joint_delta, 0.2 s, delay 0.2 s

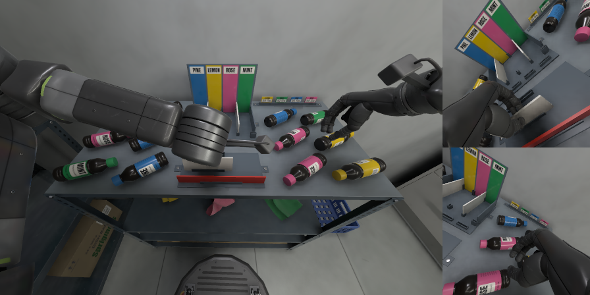R joints 110 75 -73 125 86 -81 54, 432 -271 1036, 0 17 -98, 100 1 0, 14, tips 15 33 124, 23 61 125, 7 61 125, -10 40 66, -21 39 60. L joints 119 22 -95 128 71 -96 103, 401 38 955, 3 11 -99, -100 -1 -3, 9, tips 15 -35 125, 24 -59 126, 7 -58 126, -10 -40 66, -21 -39 60. Torso joints 206. Base. Head 2 40. Camera 142 1 1290, 67 2 -74, 3 -100 0

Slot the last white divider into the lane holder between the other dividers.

R500500500500500500500501t500500500i500500500m500500500r500500500l500500500 L499501499501499500500491t500496500i500507500m500504500r500500500l499500499
